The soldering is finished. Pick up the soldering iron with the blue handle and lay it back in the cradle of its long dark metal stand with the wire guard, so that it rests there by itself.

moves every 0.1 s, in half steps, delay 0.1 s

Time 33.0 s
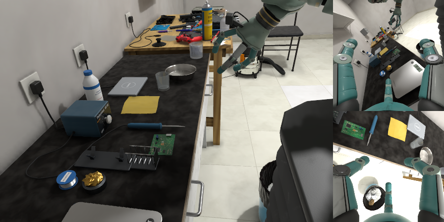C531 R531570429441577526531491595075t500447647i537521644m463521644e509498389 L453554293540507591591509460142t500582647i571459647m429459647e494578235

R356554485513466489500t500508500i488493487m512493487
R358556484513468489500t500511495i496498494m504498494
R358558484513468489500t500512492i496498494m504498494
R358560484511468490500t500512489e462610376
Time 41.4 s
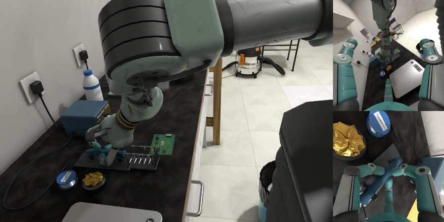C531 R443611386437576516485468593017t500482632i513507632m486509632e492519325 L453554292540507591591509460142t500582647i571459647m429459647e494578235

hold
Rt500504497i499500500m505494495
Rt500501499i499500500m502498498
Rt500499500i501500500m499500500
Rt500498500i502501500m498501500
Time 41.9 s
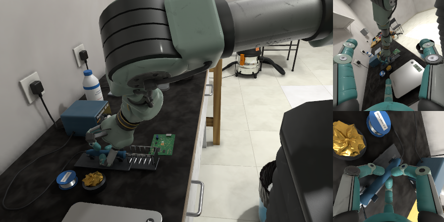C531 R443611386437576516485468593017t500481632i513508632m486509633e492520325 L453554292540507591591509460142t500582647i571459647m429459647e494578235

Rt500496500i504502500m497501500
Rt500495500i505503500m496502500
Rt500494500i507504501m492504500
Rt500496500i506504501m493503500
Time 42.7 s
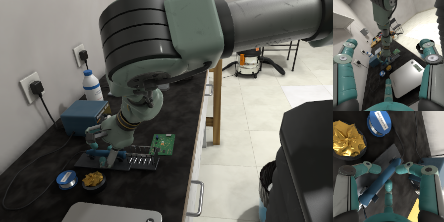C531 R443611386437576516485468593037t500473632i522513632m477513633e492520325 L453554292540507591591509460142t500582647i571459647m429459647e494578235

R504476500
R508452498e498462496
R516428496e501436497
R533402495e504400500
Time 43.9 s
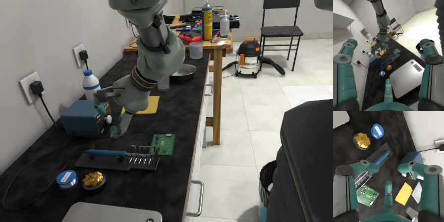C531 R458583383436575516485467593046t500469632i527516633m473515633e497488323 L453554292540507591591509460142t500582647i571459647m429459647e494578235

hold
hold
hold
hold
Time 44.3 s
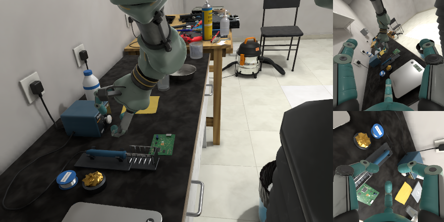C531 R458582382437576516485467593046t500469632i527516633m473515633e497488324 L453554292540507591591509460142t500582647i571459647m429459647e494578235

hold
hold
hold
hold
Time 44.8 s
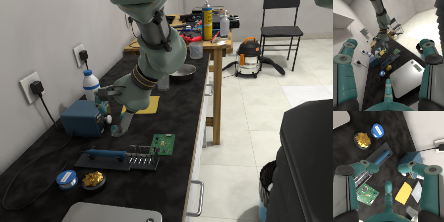C531 R458582383437576516485467593046t500469632i527516633m473515633e497488324 L453554292540507591591509460142t500582647i571459647m429459647e494578235

done
